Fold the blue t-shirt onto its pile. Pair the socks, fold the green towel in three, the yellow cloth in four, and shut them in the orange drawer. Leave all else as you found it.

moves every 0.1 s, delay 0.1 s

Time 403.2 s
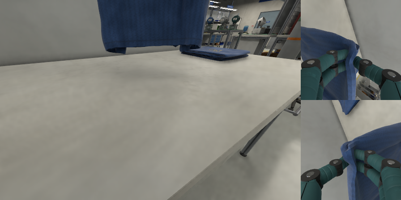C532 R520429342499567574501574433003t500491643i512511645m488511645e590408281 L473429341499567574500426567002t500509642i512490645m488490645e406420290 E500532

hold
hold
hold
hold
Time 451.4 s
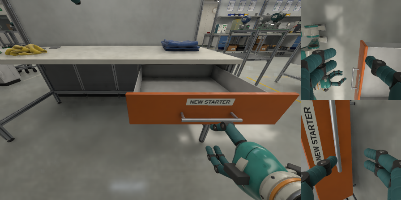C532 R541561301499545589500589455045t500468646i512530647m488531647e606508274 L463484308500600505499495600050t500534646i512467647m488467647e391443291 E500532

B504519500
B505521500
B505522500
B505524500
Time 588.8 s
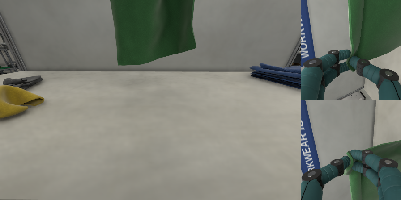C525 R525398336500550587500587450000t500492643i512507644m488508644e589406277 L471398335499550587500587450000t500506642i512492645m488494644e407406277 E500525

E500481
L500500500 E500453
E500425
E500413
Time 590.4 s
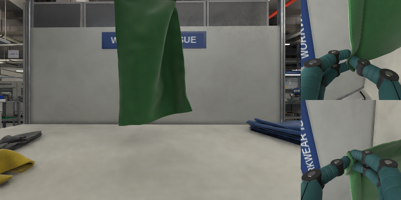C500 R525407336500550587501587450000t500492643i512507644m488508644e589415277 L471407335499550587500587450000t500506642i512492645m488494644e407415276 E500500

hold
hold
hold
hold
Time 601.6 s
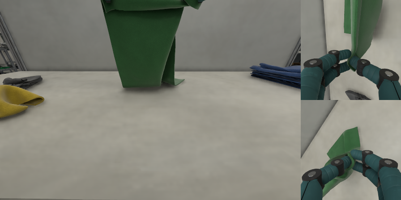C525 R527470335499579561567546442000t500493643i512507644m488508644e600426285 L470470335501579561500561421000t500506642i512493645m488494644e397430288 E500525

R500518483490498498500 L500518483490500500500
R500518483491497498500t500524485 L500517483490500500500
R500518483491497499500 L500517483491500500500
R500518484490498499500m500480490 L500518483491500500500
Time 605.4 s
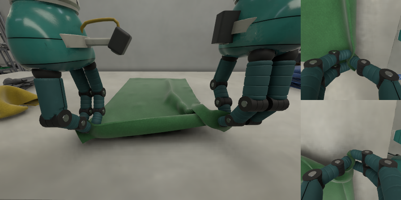C525 R528523288500600495500495400000t500493643i512507645m488509645e600445293 L470526288501600500500500400000t500506642i512493644m488494644e397455295 E500525

R503499499t500509496i500493497m500491496
R503499499500501499500t500498500i500502500m500500499 L499500500
R503500499500502499500t500490502i500508501m500506500
R503500500t500490503i500507501m500506501
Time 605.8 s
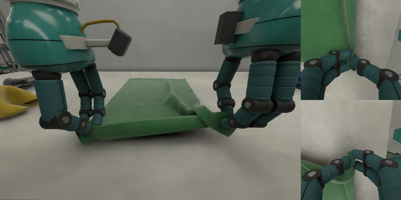C525 R529523287500600494498494400002t500491643i512509645m488511646e601445292 L470526288501600500500500400000t500506642i512493644m488494644e397455295 E500525

R502499500500501500500t500488502i500510501m500509501
R502499499t500494501i500506501m500506501
R502499499500501500500t500495500i500506500m500506500
R502500500500501500500t500497500i500504500
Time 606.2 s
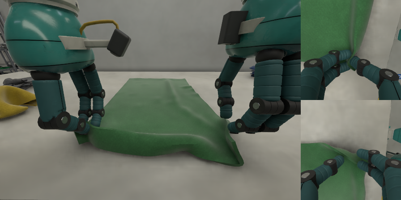C525 R530522287500600494496494400023t500479646i512519647m488520647e602445291 L470526288500600500500500400000t500506642i512493644m488494644e397455295 E500525

R502500500500501500500t500495500i500506500m500505500
R503499500500501500500i500504500
R503499499500501500500t500495500i500505500m500505500
R503499499500501500500
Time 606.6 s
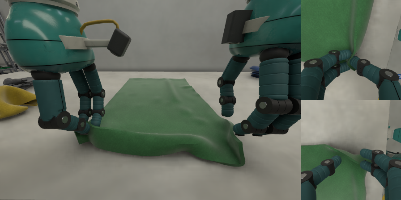C525 R531522287500600494494494400032t500474646i512524647m488524647e603445291 L470526288500600500500500400000t500506642i512493644m488494644e397455295 E500525

R503500500500502500500t500495500i500506500m500505500
R503500500i500504500
R504499500500501500500t500495500i500506500m500506500
R504499500500502500500t500496500i500504500
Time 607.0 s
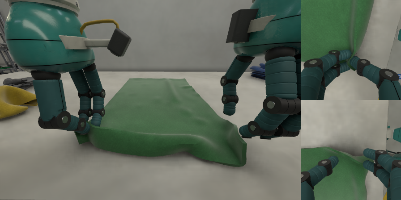C525 R533522287500600494492494400043t500469646i512530647m488529647e604445290 L470526288501600500500500400000t500506642i512493644m488494644e397455295 E500525

R504497500501505500500m500503500
R505495501501508499500
R506491502501509499500
R506488503501509500500
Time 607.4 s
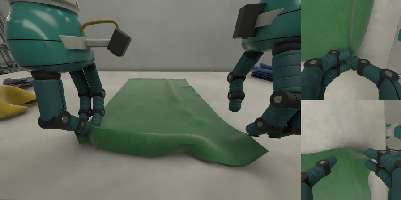C525 R535520287500600495483495402049t500466646i512533647m488533647e606444288 L470526288501600500500500400000t500506642i512493644m488494644e397455295 E500525

R507485504501509500500
R508482504501510500500
R509480505501510500500
R509478506501509500500
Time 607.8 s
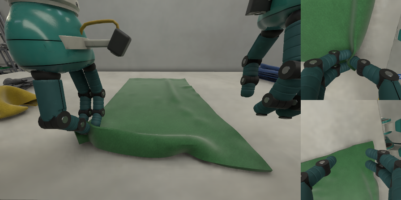C525 R538513289500600497469497405049t500466646i512533647m488533647e610440283 L470526288501600500500500400000t500506642i512493644m488494644e397455295 E500525

R510476506501509499500
R511475506501510499500e507487485
R510475507501510500500
R509477506501509500500
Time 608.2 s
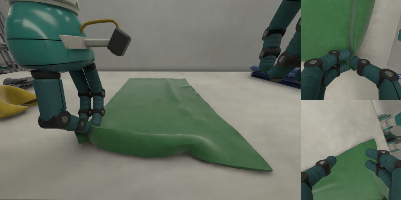C525 R543502292500600499455499410049t500466646i512533647m488533647e614435277 L470526288501600500500500400000t500506642i512493644m488494644e397455295 E500525

R506485504
hold
hold
hold
R491512494500494500500t500501500i500499500m500499500
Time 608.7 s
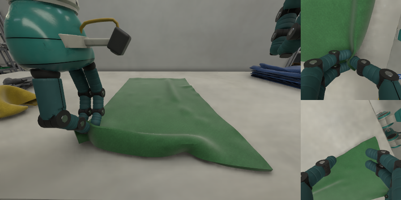C525 R545497293500600500450499413049t500466646i512533647m488533647e616433273 L470526288500600500500500400000t500506642i512493644m488494644e397455295 E500525

R482522489500487500500
R479525488500484499500t500505499i500497499m500497499
R481525488500484500500t500502500i500498500m500498500
R484524489500484500500t500505499i500496500m500496500e484507519
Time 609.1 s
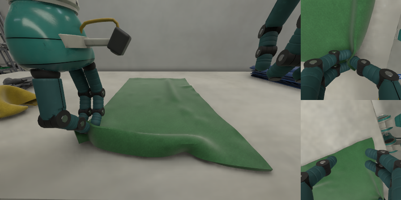C525 R539505289501600500464500407047t500468645i512532646m488532646e611435280 L470526288500600500500500400000t500506642i512493644m488494644e397455295 E500525

R487521491501485500500t500501500i500498500m500498500e486506516
R491516494501488500500t500504500i500498500m500498500
R495511496500491500500t500499500i500500501m500500501
R496509497499491500500e500527510
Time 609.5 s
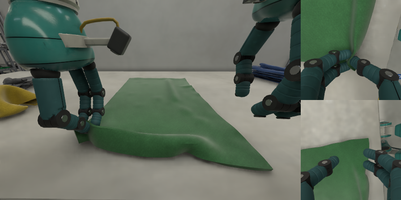C525 R533514285501600500485500401040t500471645i512529646m488529646e605439287 L470526288500600500500500400000t500506642i512493644m488494644e397455295 E500525

R497509497499492500500e504556512
R498511498500495501500e503572509
R498512498i500500499m500500499e498577505
R498512497e492574501
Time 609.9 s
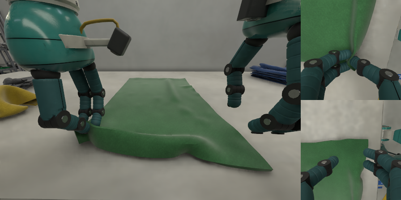C525 R532518284501600500497500400042t500470645i512529647m488529647e605459292 L470526288501600500500500400000t500506642i512493644m488494644e397455295 E500525

R499515497500501500500e490566496
R499516497e490554493
R499515498e492536493
R499514498e496522494
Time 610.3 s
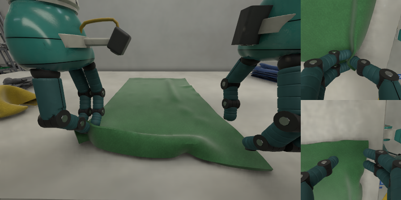C525 R531524283500600500496500400042t500470645i512529646m488529646e602488290 L470526288501600500500500400000t500506642i512493644m488494644e397455295 E500525

R499509499
R500503499
hold
hold
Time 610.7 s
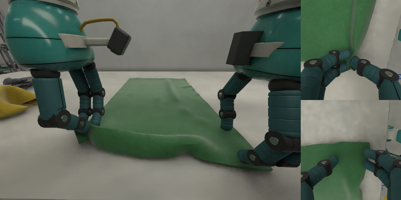C525 R531528283500600500496500400042t500470645i512529646m488529646e601494289 L470526288501600500500500400000t500506642i512493644m488494644e397455295 E500525

hold
R500501500
R500502500
R500503500
R500503500
R500503500
